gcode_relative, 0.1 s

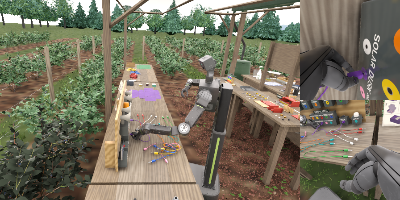R 268 -377 1022, -36 67 -66, 93 33 -17, 21, tips 12 23 105, 18 56 105, 3 57 105, -10 57 102, -23 58 92. L 631 365 845, 88 -46 -15, 9 -16 98, 1, tips 13 -29 104, 14 -48 105, 6 -37 53, -8 -36 47, -18 -35 43. Base. Camera 108 1770 1739, 24 -90 -35, -96 -28 5

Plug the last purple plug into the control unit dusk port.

T1 G91 G1 X-0.5 Y-0.4 Z0.0 A0.0 B0.0 C0.0 S21.2
T2 G91 G1 X1.3 Y0.4 Z0.4 A-0.3 B0.8 C0.1 S0.0
